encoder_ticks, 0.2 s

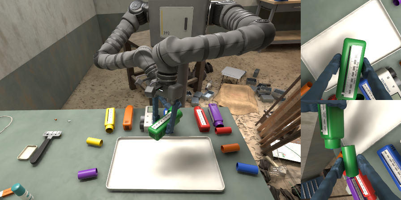R joints 55 23 -65 110 69 -73 112, 533 104 153, 37 64 -67, -10 -69 -72, 28. L joints 90 23 -90 77 -131 98 2, 669 96 173, 24 -1 -97, -39 -92 -9, 43. Camera 1073 225 609, -74 -31 -60, -35 94 -6
2676,2312,1306,3304,2836,1218,3322,28,3070,2306,1025,2928,557,3157,2072,43

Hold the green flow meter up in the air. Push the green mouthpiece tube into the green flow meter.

2671,2302,1311,3278,2823,1260,3264,15,3048,2285,1046,2889,512,3140,2216,30
